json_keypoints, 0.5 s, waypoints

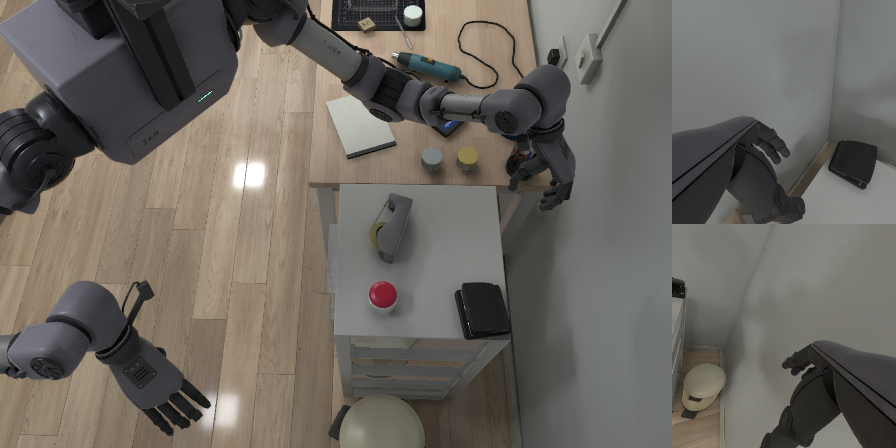R 388 -303 411, 0 0 -100, 100 0 0, 96, tips 15 -12 123, 26 105 124, 5 106 125, -16 106 122, -40 102 103. L 592 401 391, -13 -31 -94, -92 -31 23, 53, tips 15 -13 124, 24 -81 126, 5 -80 125, -14 -81 122, -36 -83 110. Base. Camera 716 -211 1353, -33 29 -90, 71 70 -4
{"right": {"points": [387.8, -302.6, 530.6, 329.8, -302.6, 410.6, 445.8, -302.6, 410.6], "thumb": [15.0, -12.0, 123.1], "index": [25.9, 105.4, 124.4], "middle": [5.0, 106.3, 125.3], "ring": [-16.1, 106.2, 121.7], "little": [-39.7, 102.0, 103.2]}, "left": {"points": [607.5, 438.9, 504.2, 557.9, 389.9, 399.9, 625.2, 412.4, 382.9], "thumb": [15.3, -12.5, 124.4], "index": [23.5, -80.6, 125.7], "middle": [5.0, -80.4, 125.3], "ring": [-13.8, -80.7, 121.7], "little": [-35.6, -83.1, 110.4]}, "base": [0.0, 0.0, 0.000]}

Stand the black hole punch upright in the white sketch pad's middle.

{"right": {"points": [387.7, -302.7, 530.6, 329.6, -302.7, 410.6, 445.6, -302.7, 410.6]}, "left": {"points": [608.6, 448.6, 474.6, 571.7, 370.6, 387.4, 610.7, 394.1, 364.7], "thumb": [15.3, -22.5, 124.4], "index": [22.4, -68.8, 125.8], "middle": [5.0, -68.9, 125.4], "ring": [-13.0, -69.2, 121.8], "little": [-33.1, -71.1, 109.4]}}
